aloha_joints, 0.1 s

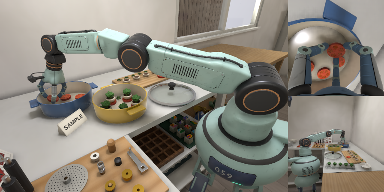R joints 76 67 23 19 68 38, 211 -756 55, 20 -29 -94, -46 -87 17, 45, tips 0 -30 146, 27 15 146, -26 16 146. Torso joints 154. Base. Camera 481 -28 395, -71 -52 -48, -57 82 -4
[1.323, 1.172, 0.402, 0.325, 1.190, 0.671, 0.32, 0.000, -0.030, 0.146, 0.027, 0.015, 0.146, -0.026, 0.016, 0.146, 0.154, 0.000, 0.000, 0.000]

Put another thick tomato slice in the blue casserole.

[1.317, 1.171, 0.459, 0.331, 1.134, 0.657, 0.22, 0.000, -0.026, 0.145, 0.022, 0.012, 0.145, -0.022, 0.012, 0.145, 0.154, 0.000, 0.000, 0.000]
